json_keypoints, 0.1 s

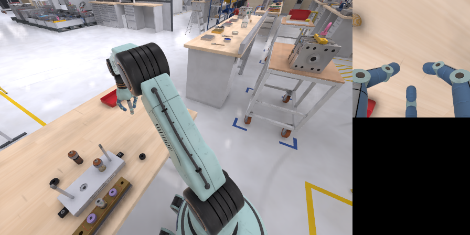R 486 -296 957, 1 1 -100, 11 99 1, 43, tips 0 -29 146, 25 15 147, -25 15 147. Base. Head -66 45. Camera 9 135 1467, 29 -65 -70, -92 -40 0
{"arm": {"points": [485.5, -297.0, 1077.5, 482.6, -326.9, 957.1, 489.8, -264.6, 957.8], "thumb": [0.0, -29.4, 146.4], "index": [25.4, 14.8, 146.6], "middle": [-25.4, 14.7, 146.6]}, "base": [0.0, 0.0, 0.000], "head": [-1.156, 0.777]}

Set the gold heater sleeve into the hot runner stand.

{"arm": {"points": [473.4, -355.0, 1070.5, 470.5, -385.7, 950.4, 477.7, -323.6, 950.6], "thumb": [0.0, -29.5, 146.4], "index": [25.3, 14.8, 146.7], "middle": [-25.7, 14.6, 146.7]}}
